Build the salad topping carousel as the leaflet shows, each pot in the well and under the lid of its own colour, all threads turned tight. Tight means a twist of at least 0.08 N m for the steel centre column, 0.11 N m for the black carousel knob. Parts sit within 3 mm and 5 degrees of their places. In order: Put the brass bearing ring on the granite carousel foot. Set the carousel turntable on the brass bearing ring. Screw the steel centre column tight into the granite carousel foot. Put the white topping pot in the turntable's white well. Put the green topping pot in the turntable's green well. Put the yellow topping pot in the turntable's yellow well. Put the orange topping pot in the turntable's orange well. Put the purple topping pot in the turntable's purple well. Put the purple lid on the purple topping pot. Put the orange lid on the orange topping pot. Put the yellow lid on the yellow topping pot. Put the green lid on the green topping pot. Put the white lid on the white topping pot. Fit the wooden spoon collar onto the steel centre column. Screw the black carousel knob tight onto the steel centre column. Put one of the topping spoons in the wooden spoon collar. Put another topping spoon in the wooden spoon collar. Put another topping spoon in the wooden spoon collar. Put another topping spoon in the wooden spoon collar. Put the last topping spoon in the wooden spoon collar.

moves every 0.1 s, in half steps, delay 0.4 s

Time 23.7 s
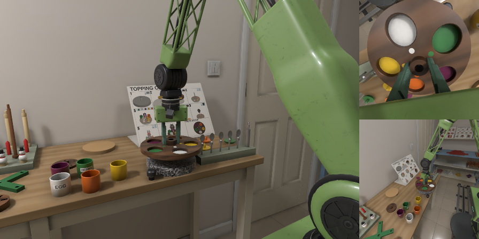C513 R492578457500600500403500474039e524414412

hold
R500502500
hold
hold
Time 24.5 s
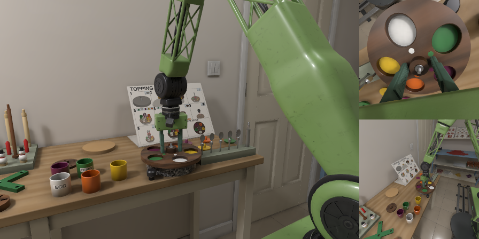C513 R492585457500600500403500474054e521418416

R500438500
R500454500
R499476501
hold
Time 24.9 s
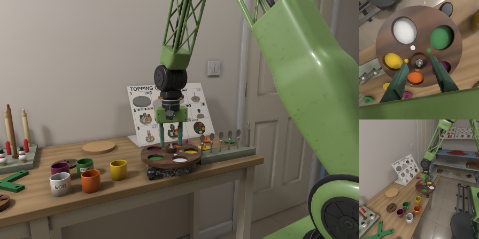C513 R491576458500600500403500474054e526413410

hold
hold
B500499500
B500491498
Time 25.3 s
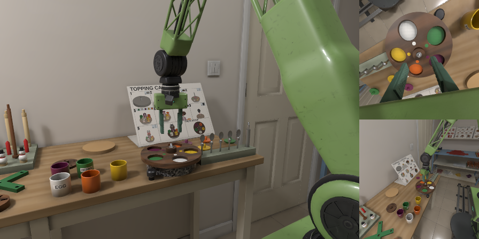C513 R491566458500600500403500474054e531408403

B499476496
B498462493
B498455492
B498458492
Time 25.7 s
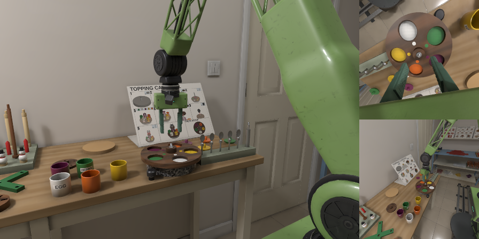C513 R491566458500600500403500474054e531408403

B499468494
B500484497
hold
hold
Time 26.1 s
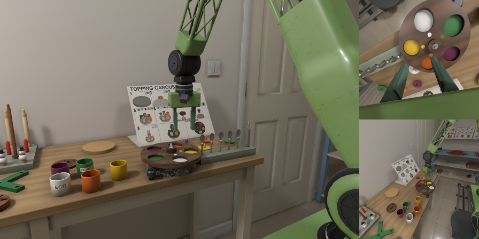C513 R506566466500600500403500476054e544408411

hold
hold
hold
R509490503500494500500
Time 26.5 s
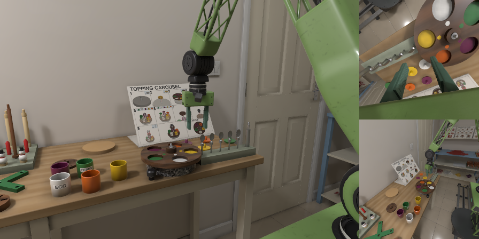C513 R516566471500600500403500477054e553408415

R519482507500486500478
R540482513500472500500
R557488521500456500500
R574490526500446500500
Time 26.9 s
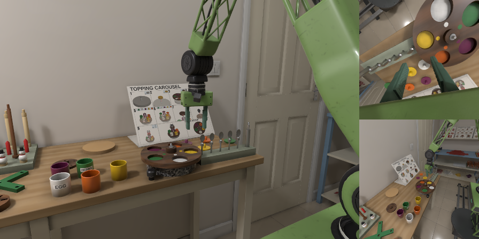C513 R515566470500600500403500477054e553408415

R583492529500440500500
R584494530501436499500
R584494530501436499500
R584494530500436497500
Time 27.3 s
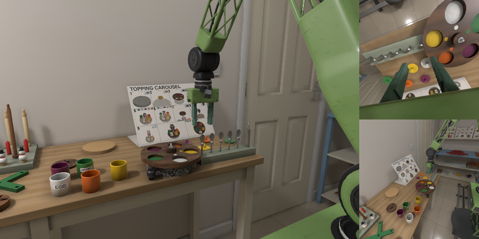C513 R523563473500600500409500458054e558406414

R586494531500436497500
R584494530500436500500
R584492530500438500500
R580494529501440499500
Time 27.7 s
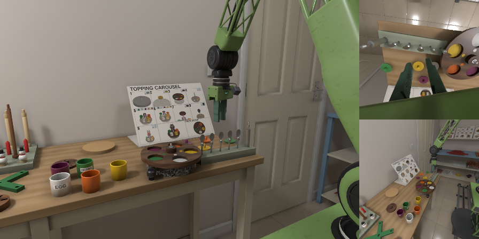C513 R541561479499600500438500422032e569405416

R572498526501446499500
R551508518501460499500
R530518512500476500500
R513514504
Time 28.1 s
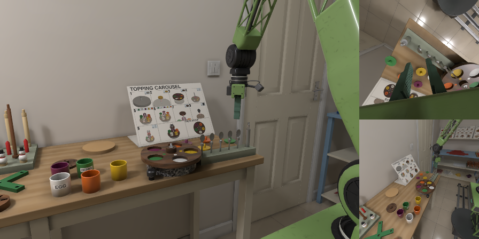C513 R559560486499600500480499402032e578405419

R507506501501498499500
hold
hold
hold
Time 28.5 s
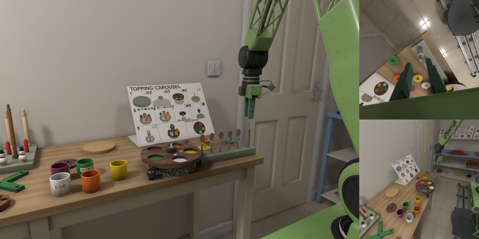C513 R570561490499600500510500401032e584405422

R497518497
R494540495
R494562495
R497568494
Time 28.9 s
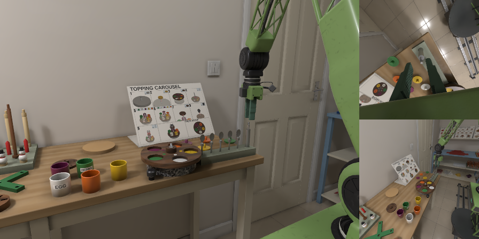C513 R571562490500600501511501401032e584406423

R500564497
R500554500
R500540500
R500526500
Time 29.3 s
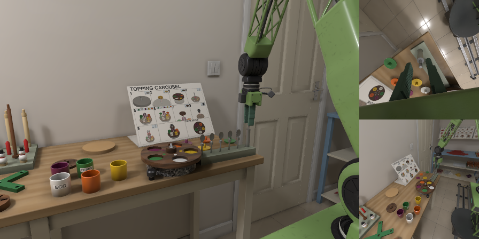C513 R570570489500600500511500401032e582409428

R500512500
hold
hold
R500500500497500500468
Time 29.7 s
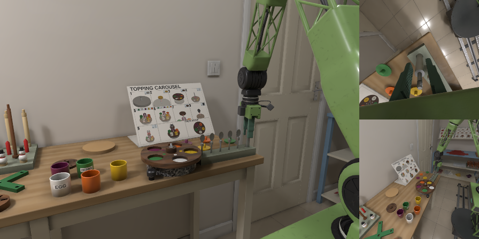C513 R570582489500600500511500401032e580415438

hold
R500500500500500500500
hold
R500500500
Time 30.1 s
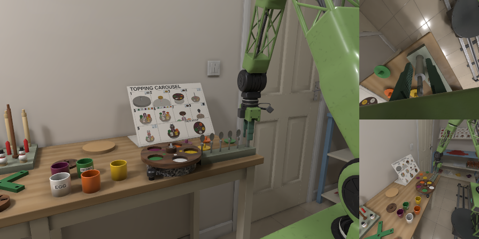C513 R570583489500600501511501401032e580416440

hold
hold
hold
R500478500
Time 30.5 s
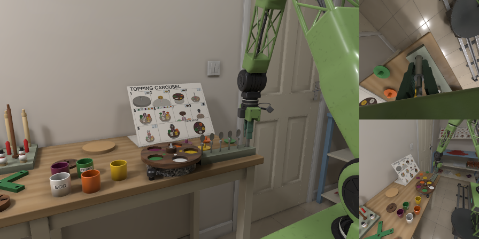C513 R570583489500600500511500401017e580416440

R500456500
R499438499
R497432500500498500500
R496414499500496500500
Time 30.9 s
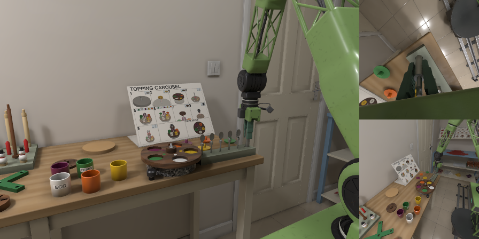C513 R570583489500600500511500401016e580416440

R493400496500494500500
R483396492500486500500
R468404487500476500500
R446428479500462500500
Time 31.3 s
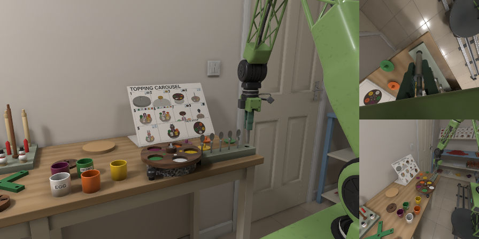C513 R570572489500600500512500401016e582410430

R427458472500448500500
R417488469497438500500
R416506467499436501500
R413516467499436501500
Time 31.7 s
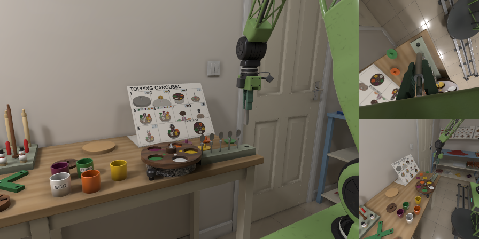C513 R566550487500600500522500402016e584401412

R414516466500436500500
R414516466500436500500
R414516466499436501500
R414516466500436503500
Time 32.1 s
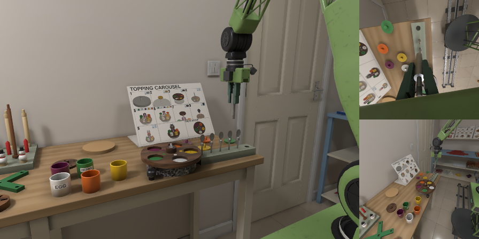C513 R550546481500600500561500421016e577399405

R414516466500436503500
R413516464499436501500
R413516467500438500500
R413516467500438500500
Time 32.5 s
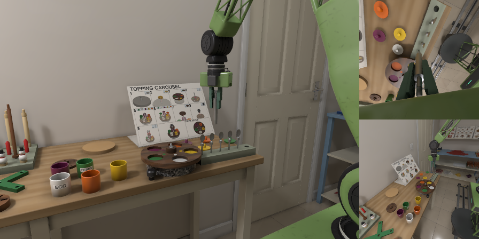C513 R531549473501600500591499458016e568401405

R415514464499436501500
R420516468499440501500
R427516472500446503500
R450518480500462503500
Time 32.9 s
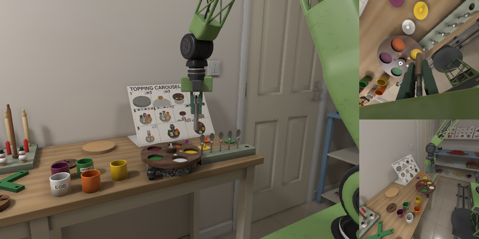C513 R512553466501600500600499504016e557403404

R474522489500480500500
R490516496
R496506499500498500500
R500500500
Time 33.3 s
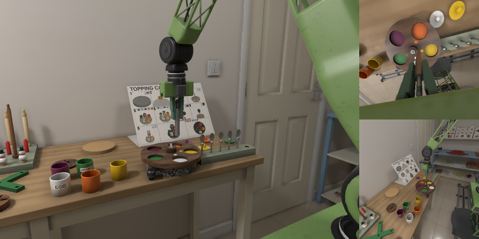C513 R495556459500600500588500547016e547406404

R500500500
hold
hold
hold
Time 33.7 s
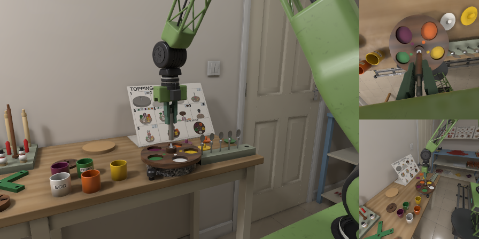C513 R492559458500600500584500555016e543407405

R500512500
R500524500
R499528501
R500522500
R500512500
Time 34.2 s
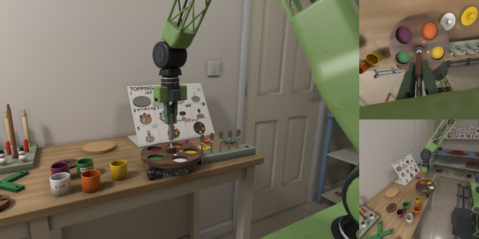C513 R491560458500600500584500555016e543407405

hold
hold
R500504500500534500500
R500504500500568500500
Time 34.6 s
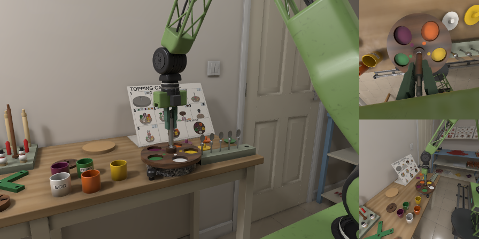C513 R491565458500600500584500555016e540409408

R500504500500580500500
R501504499500582500500
R501504499500584500500
R501504499500584500500
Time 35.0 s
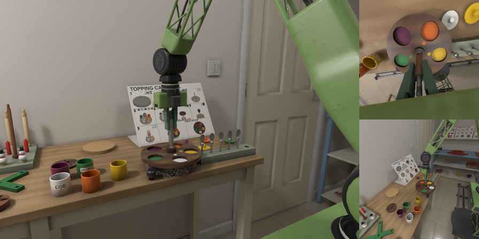C513 R491565458500600500588500547016e540410408

R501504499500582500500
R501504499500582500500
R501504499500582500500
R501504499500584500500
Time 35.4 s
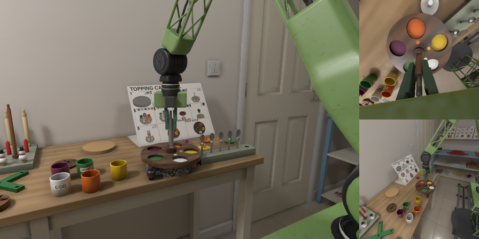C513 R492565458500600500599500489016e540409408

R501504499500584500500
R500504497500582500500
R500504497500582500500
R500504497500584500500
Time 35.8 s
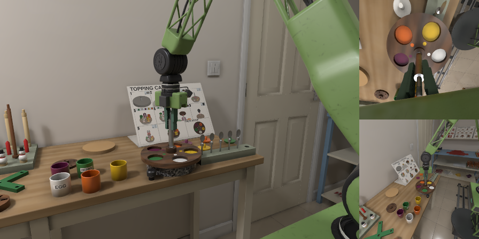C513 R492565458500600500575500434016e540409408

R500504497500584500500
R501504496500582500500
R500504497499582499500
R500504497499582499500
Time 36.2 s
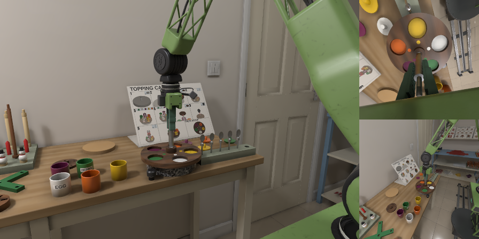C513 R492565458500600500524500403016e540409408

R500504497500584500500
R500504497500584500500
R500504497499582499500
R500504497499582499500
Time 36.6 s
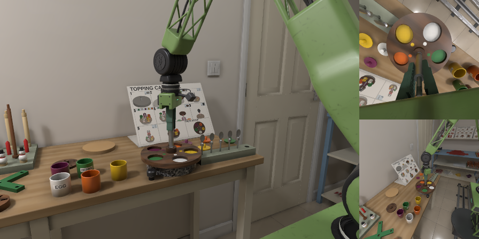C513 R492565458500600500465500406016e540409408

R498504496500584500500
R498504496500584500500
R500504497500582500500
R500504497499582501500
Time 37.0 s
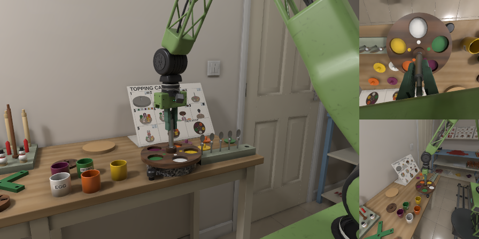C513 R492565458500600500418500443016e540409407

R500504497499582501500
R498504496499584499500
R497504497500584500500
R499504499499582501500
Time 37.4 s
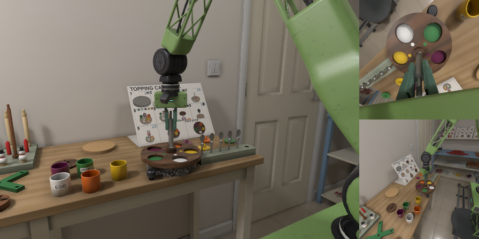C513 R492565458500600500400500501016e540409407

R499504499499582501500
R499504499500584500500
R499504499499584501500
R499504499499582501500
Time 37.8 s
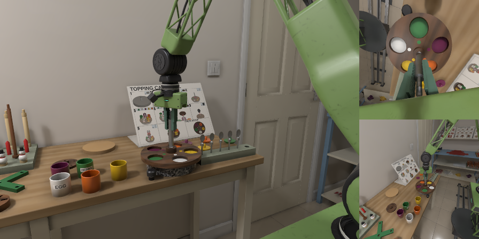C513 R491565458500600500418500558016e540409407

R499504499500582500500
R499504499500582500500
R499504499499584501500
R499504499500574500500
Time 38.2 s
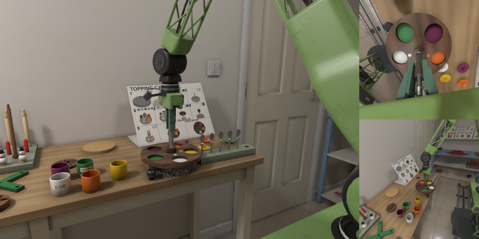C513 R491565458500600500466500594016e540410408

R499504499500542500500
hold
hold
R499504499500502500510
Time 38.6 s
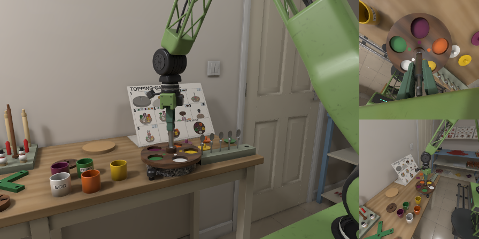C513 R491565458500600500525500597016e540410408

R499504499500502500508
hold
hold
hold
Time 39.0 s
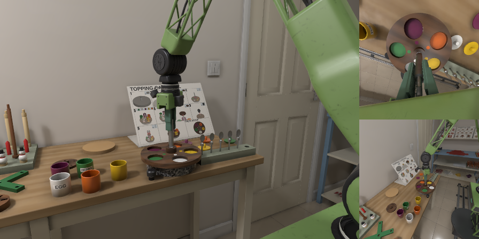C513 R491565458500600500543500590016e540410408

R500500500499476501500
R503500500499442501500
R503500500500422500500
R501500499500418500500
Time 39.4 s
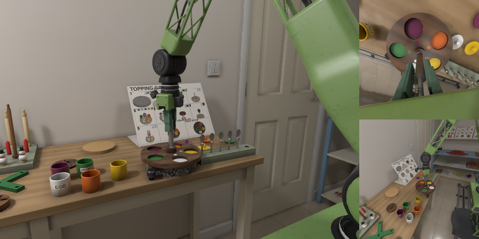C513 R491566458500600500543500590025e539410408

R499500499500418500500
R500500500500418500500
R500500500500418500500
R500500500500418500500
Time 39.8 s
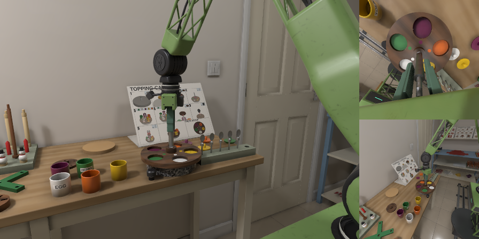C513 R492566457500600500502500600025e540410408

R500500500500418500500
R500500500500418500500
R500500500500418500500
R500500500500418500500
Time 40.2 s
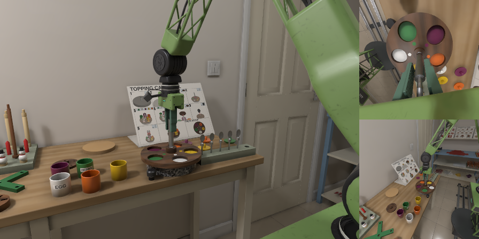C513 R492566457500600500444500583025e540410408

R500500500499418501500
R500500500499418501500
R500500500500416500500
R500500500500416500500
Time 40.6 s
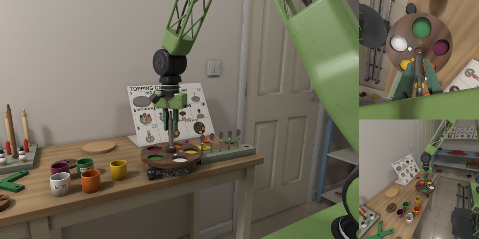C513 R491566457500600500407500536025e540410408

R500500500500418500500
R500500500500418500500
R500500500500418500500
R500500500500418500500
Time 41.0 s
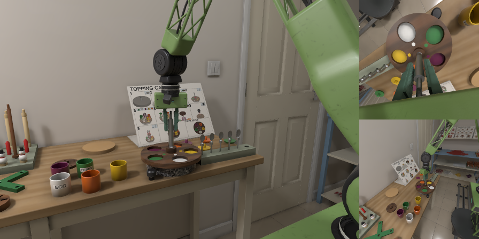C513 R491566457500600500403500475025e540410408

R500500500500418500500
R500500500500418500500
R500500500500418500500
R500500500500418500500
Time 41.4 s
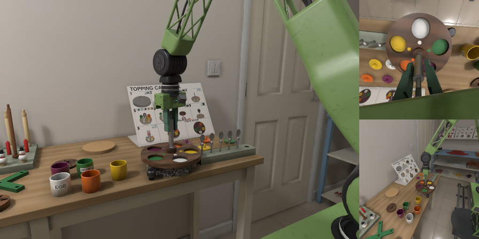C513 R492566457500600500435500424025e540410408

R500500500500418500500
R500500500500418500500
R500500500500418500500
R500500500499418501500
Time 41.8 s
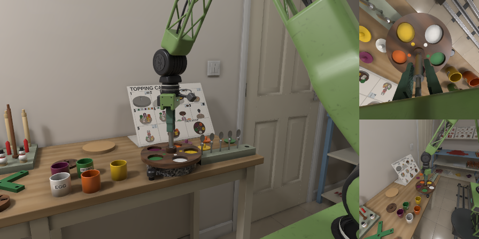C513 R492566457500600500491500400025e540410408

R500500500499418501500
R500500500500418500500
R500500500501418501500
R500500500500418500500
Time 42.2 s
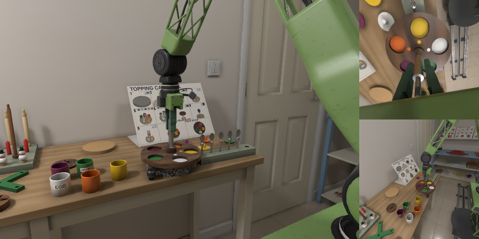C513 R492565457500600500550500413025e540410408

R500500500500418500500
R499500501500418500500
R500500500500418500500
R500500500500418500500
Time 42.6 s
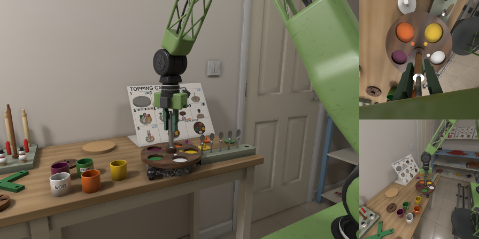C513 R492566457500600500591500458025e540410408

R500500500500430500500
R500500500500460500500
R500500500
hold
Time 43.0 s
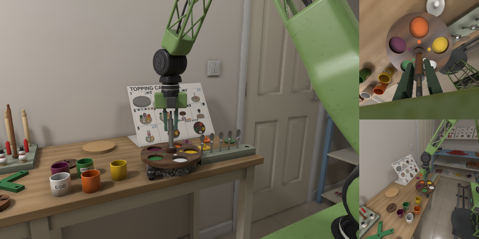C513 R491566457500600500598500517025e540410408

R500500500500502500475
R500500500
hold
hold
